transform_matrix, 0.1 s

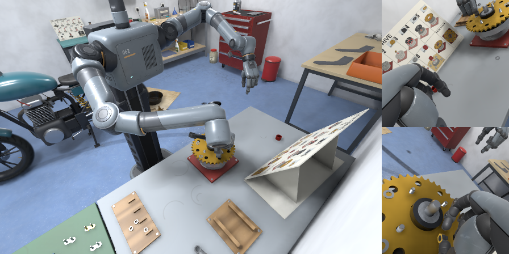R 615 -57 112, 0 0 -100, -22 98 0, 6, tips 17 30 108, 25 62 109, 6 43 74, -13 40 67. L 517 347 184, 0 0 -100, -76 65 0, 36, tips 17 -10 124, 27 -82 125, 6 -44 75, -13 -40 67. Base. Camera 851 -485 668, -51 56 -66, 77 63 -6
right matrix: -0.975 -0.221 0.000 0.615 -0.221 0.975 0.001 -0.057 0.000 0.001 -1.000 0.112; gripper: 0.006; thumb: 0.017 0.030 0.108; index: 0.025 0.062 0.109; middle: 0.006 0.043 0.074; ring: -0.013 0.040 0.067
left matrix: -0.649 -0.761 -0.002 0.517 -0.761 0.649 -0.004 0.347 0.004 -0.001 -1.000 0.184; gripper: 0.036; thumb: 0.017 -0.010 0.124; index: 0.027 -0.082 0.125; middle: 0.006 -0.044 0.075; ring: -0.013 -0.040 0.067
base: 0.000 0.000 0.000

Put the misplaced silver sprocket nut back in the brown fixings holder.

right matrix: -0.975 -0.221 0.001 0.615 -0.221 0.975 0.001 -0.057 -0.001 0.000 -1.000 0.108; middle: 0.006 0.043 0.075; ring: -0.013 0.040 0.066
left thumb: 0.016 -0.010 0.124; index: 0.026 -0.082 0.125
